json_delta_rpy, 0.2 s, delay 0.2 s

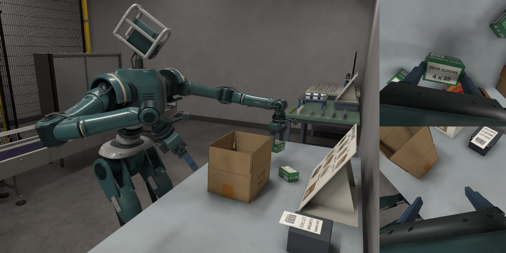R 459 -275 226, 33 47 -82, 82 -57 0, 104. L 572 443 96, 0 0 -100, -24 -97 0, 79. Base. Camera 922 -1016 577, -50 82 -26, 85 52 0

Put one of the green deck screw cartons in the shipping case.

{"left": {"position": {"x": -4.6, "y": -25.7, "z": 41.1}, "rotation": {"roll": -0.1, "pitch": 0.1, "yaw": -9.5}, "grip": 0.63}}
